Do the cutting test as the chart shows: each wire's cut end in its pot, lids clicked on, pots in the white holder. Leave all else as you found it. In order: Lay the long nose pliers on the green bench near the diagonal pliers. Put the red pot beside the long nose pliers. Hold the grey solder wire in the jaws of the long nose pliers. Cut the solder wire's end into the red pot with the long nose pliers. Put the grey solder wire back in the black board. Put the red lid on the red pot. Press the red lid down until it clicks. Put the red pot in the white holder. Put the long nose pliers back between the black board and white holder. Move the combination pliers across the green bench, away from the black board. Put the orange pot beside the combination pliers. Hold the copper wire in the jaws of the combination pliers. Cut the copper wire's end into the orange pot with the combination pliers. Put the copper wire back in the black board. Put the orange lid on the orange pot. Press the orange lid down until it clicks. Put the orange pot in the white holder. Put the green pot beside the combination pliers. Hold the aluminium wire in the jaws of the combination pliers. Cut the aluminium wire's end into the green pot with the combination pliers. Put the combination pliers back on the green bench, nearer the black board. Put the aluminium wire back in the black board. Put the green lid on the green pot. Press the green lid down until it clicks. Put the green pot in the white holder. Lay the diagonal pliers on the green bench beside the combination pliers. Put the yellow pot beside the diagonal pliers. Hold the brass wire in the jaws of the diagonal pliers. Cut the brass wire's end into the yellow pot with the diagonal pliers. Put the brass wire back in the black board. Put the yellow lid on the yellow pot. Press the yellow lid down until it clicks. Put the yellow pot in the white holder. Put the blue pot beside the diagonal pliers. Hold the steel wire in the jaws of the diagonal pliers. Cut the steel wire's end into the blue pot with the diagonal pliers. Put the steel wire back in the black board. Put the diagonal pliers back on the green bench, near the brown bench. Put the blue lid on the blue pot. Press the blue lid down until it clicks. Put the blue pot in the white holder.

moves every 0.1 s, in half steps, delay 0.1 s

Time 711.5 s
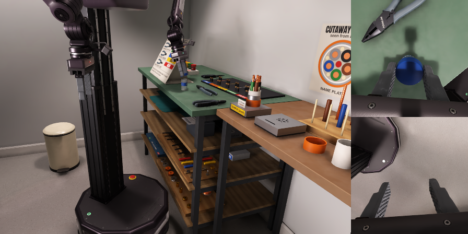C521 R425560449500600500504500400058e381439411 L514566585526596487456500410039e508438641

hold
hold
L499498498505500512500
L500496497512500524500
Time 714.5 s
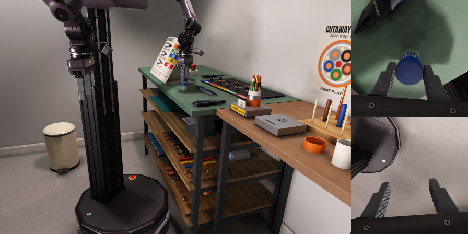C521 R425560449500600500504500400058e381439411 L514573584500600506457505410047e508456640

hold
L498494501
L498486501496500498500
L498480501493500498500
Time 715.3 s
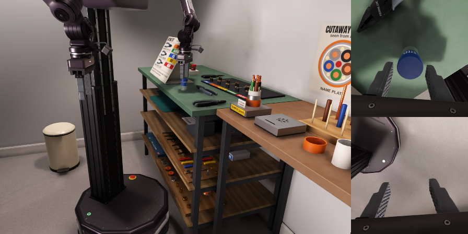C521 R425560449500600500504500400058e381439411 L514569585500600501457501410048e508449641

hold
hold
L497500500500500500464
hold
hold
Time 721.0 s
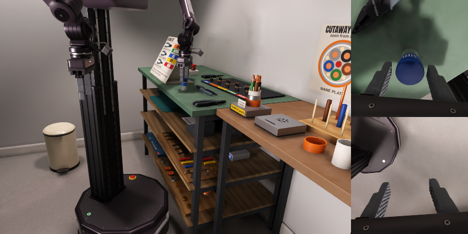C521 R425560449500600500504500400058e381439411 L513574585500600500457500410052e508453640

hold
hold
L498498501499500498460
hold
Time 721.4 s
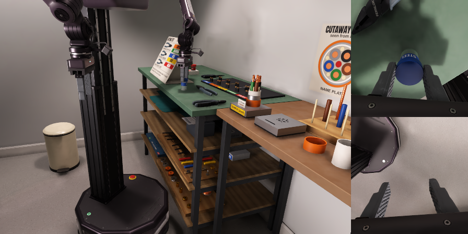C521 R425560449500600500504500400058e381439411 L514574585500600500457500410039e508453640

hold
hold
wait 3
L498466501
L501430502
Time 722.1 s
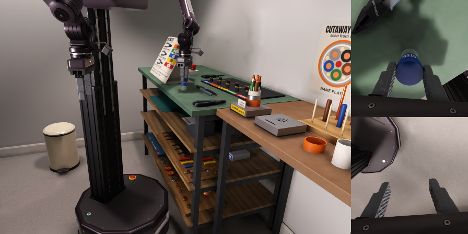C521 R425560449500600500504500400058e381439411 L514574585500600500457500410039e508452641

L522418507501502502500
L547424515501504502500
L575446525500508500500
L591472532500510500500
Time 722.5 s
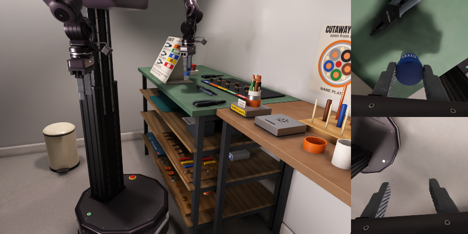C521 R425560449500600500504500400058e381439411 L519558586500600501455501411039e509437641

L598484540500512500500
L597486546500512500500
L591486556502514499500
L577488568502518499500
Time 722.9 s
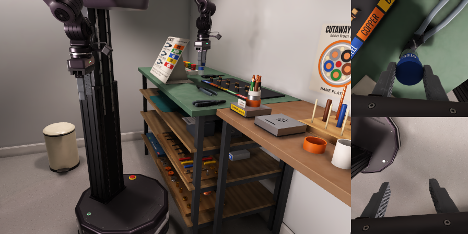C521 R425560449500600500504500400058e381439411 L540553595500600500448500415039e508434640

L565490581499520498500
L554490591499522498500
L539494598502524499500
L528496603502524499500
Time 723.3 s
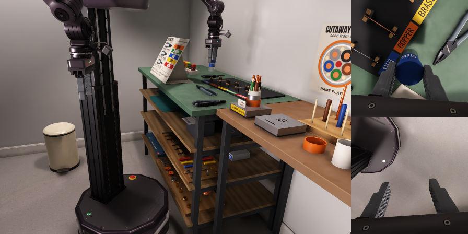C521 R425560449500600500504500400058e381439411 L556551612500600500435500424039e508431640

L509496606500522500500
L491496606500520500500
L477496605502518499500
L467496602502518499500
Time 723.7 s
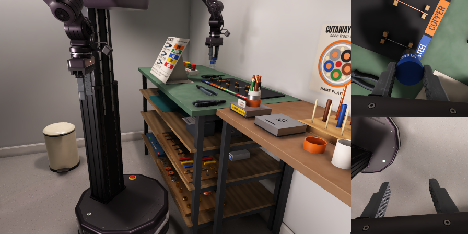C521 R425560449500600500504500400058e381439411 L559550635500600500423500436039e507425639

L463498601500518500500
L463498601500518500500
L463498601500518500500
L463498601500518500500
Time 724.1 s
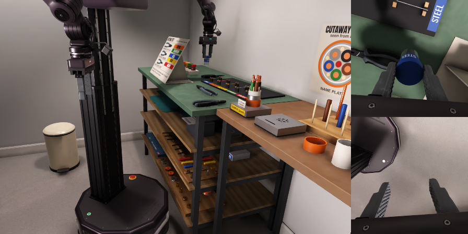C521 R425560449500600500504500400058e381439411 L551550658500600500415500447039e506421639

L463500601502518499500
L464498599502518499500
L468498586500516500500
L474498565500516500500
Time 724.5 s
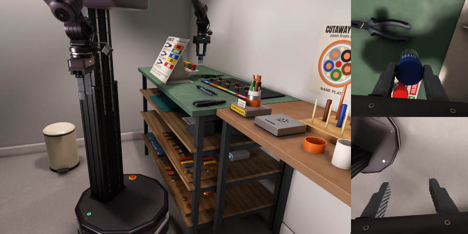C521 R425560449500600500504500400058e381439411 L544550681500600500408500460039e506424640

L485498534502510499500
hold
hold
L497496497500500500500
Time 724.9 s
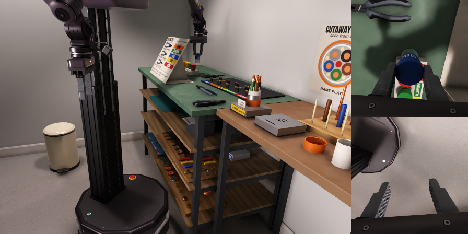C521 R425560449500600500504500400058e381439411 L541550690501600500406501467039e506427640

hold
hold
hold
hold
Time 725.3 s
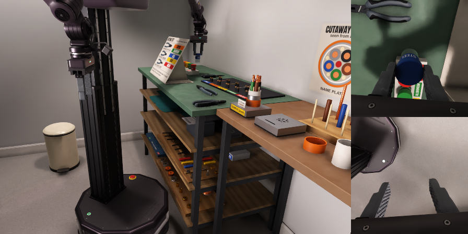C521 R425560449500600500504500400058e381439411 L541550690500600500406500467039e506427640

B499501500
B494505500
B486513500
B478522500
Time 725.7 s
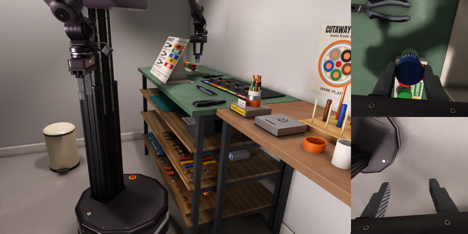C521 R425560450500600500504500400058e381439412 L540550690500600500406500467039e506427642

B470529500
B463535499
B458540499
B456542500
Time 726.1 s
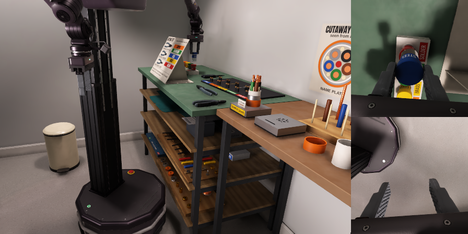C521 R419560466500600500503500400058e375438429 L535549707500600500406501467039e500427658

B455543500
L500498497 B455543499
B456542499
B459539500
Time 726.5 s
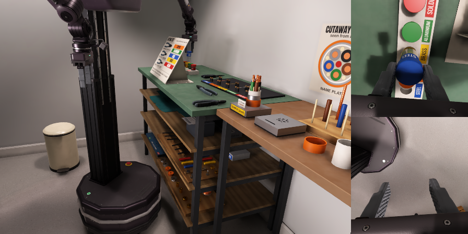C521 R410560493500600500503500400058e366439455 L526550733500600500405500467039e492427684

B465534500
B471528500
B478520500
B486513500
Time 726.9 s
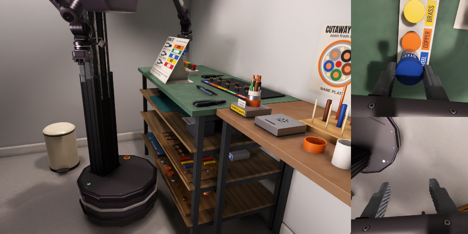C521 R402560515500600499503499400058e359439476 L519550755501600500405500467039e485427705

hold
hold
hold
hold
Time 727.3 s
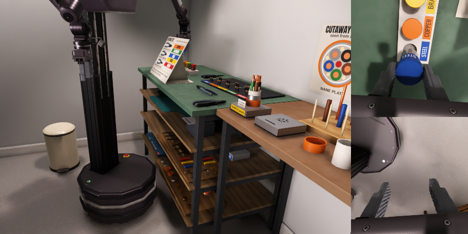C521 R401560519500600500503500400058e357438481 L517550759501600500405501467039e483426710

hold
hold
hold
hold
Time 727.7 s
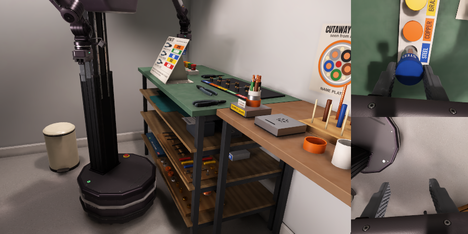C521 R401560519500600500503500400058e358439481 L518550759500600500405500467039e483427710

hold
hold
hold
hold
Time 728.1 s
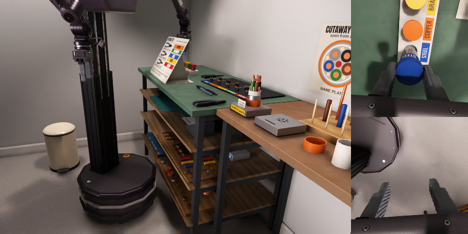C521 R401560519500600500503500400058e357439481 L518550759500600500405500467039e483427710

hold
L494524505
L491550511
R497500500 L489556509
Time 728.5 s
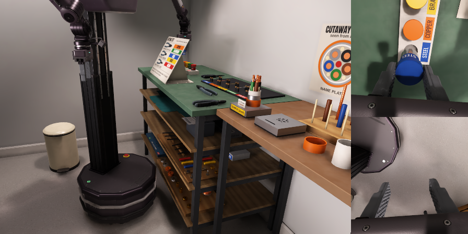C521 R401560519500600500503500400058e358439481 L517552759500600500405500467039e483429710

L492546509500500500500
L494538505
L496530501
L497514500
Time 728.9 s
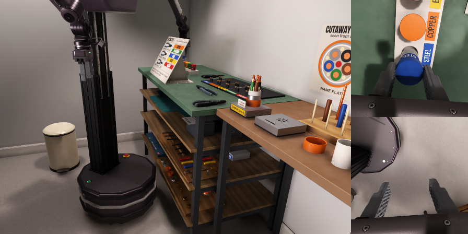C521 R401560519500600500503500400058e357439481 L516563761500600499405500467039e483441711

hold
hold
hold
hold
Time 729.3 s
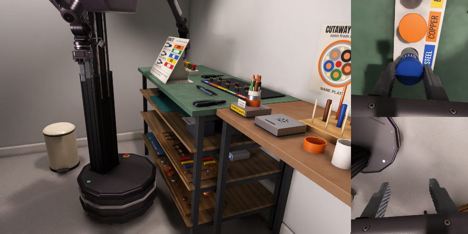C521 R401560519500600500503500400058e357439481 L516565761500600500405500467039e483443711

hold
L497500500
L497502497
L497508497
L499510498
L497506500
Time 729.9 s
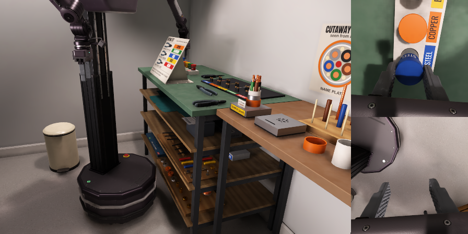C521 R401560519500600500503500400058e357439481 L516566761500600500405500467039e483444711

hold
hold
hold
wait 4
L497506497
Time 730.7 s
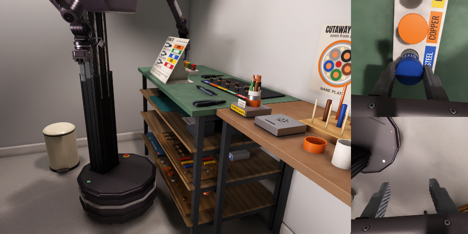C521 R401560519500600500503500400058e357439481 L516568761500600500405500467039e483445711

L497514497
L496518498
L497518500
L497510500
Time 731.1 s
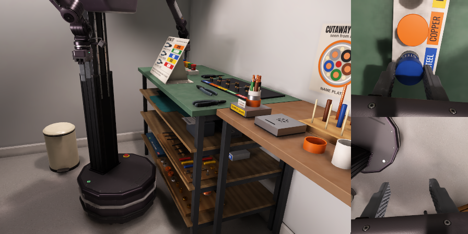C521 R401560519500600500503500400058e357439481 L516570761500600500405500467039e483448711

hold
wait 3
L497500500500500500511
hold
hold
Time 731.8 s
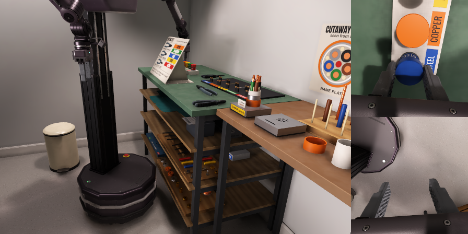C521 R401560519500600500503500400058e357439481 L516572761500600500405500467039e483449711

hold
hold
hold
hold
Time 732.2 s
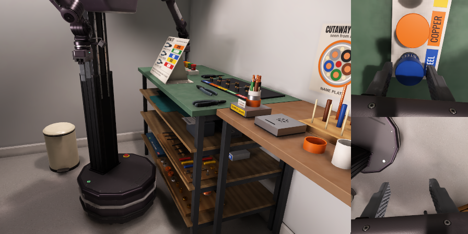C521 R401560519500600500503500400058e358439481 L516572761500600500405500467050e483450711

L497496497
L497484500
L497464500
L497448500
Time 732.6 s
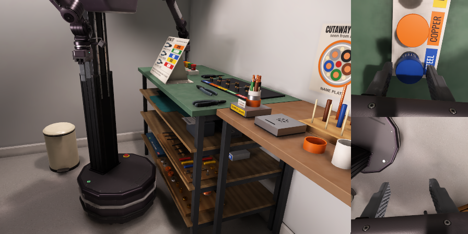C521 R401560519500600500503500400058e357439481 L516570761500600500405500467050e483448711

L499440498
L497452497
L496476498
L497494500
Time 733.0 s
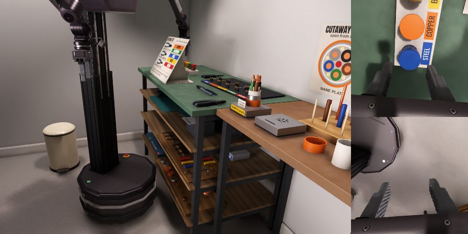C521 R401560519500600500503500400058e357439481 L516559761500600500405500467050e484437711

hold
hold
hold
L497466497496492498530
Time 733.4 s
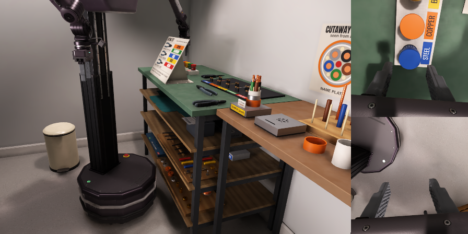C521 R401560519500600500503500400058e357439481 L516559761500600500405500467050e484437711

L495430497493484498500
L486408496493480495500
L472404489490480495500
L454406487490482495500
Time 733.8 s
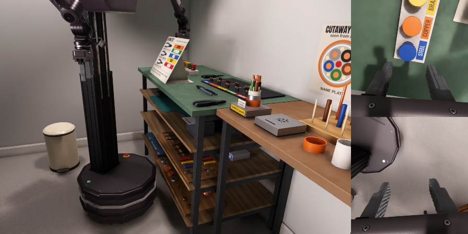C521 R401560519500600500503500400058e357439481 L514545760503600495410500456055e482426710

L439414484492482497500
L428424480492480497500
L422432480492480494500
L421434478492482494500
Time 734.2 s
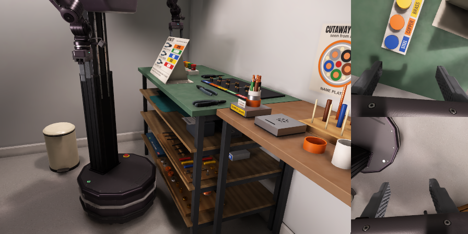C521 R401560519500600500503500400058e357439481 L501527757507599490417500444080e473407707

L421436478490482495500
L431442481492482497500
L444454485493482495500
L468474491
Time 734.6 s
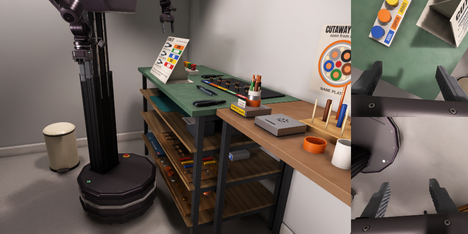C521 R401560519500600500503500400058e358439481 L485513752513598486426500432080e460395702

L490492498499496498500
hold
hold
hold
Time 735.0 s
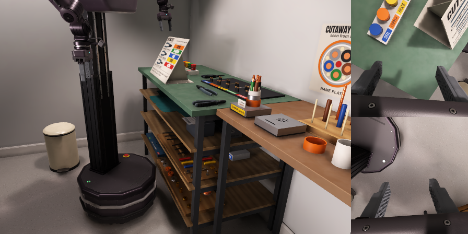C521 R401560519500600500503500400058e357439481 L483512752515598485429500430080e456392701

hold
hold
hold
hold
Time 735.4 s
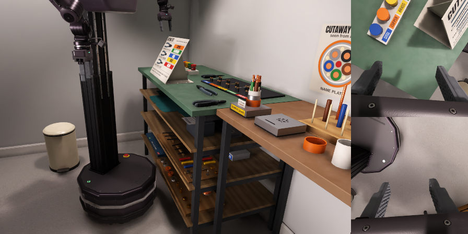C521 R401560519500600500503500400058e358439481 L483512752515598485429500430080e456392701

hold
L499500498
hold
hold
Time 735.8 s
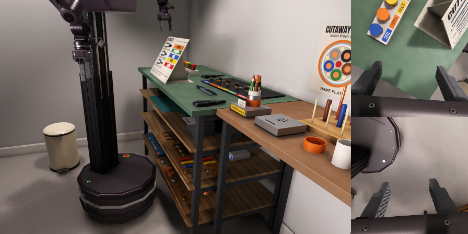C521 R401560519500600500503500400058e358439481 L483512752515598485429500430080e457392701

hold
hold
hold
hold
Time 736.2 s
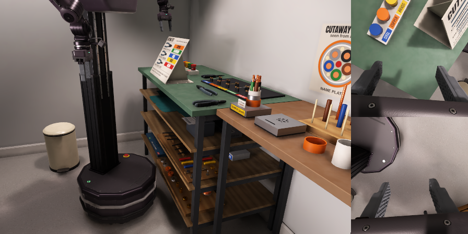C521 R401560519500600500503500400058e358439481 L483512752515598485429500430080e457392701

done
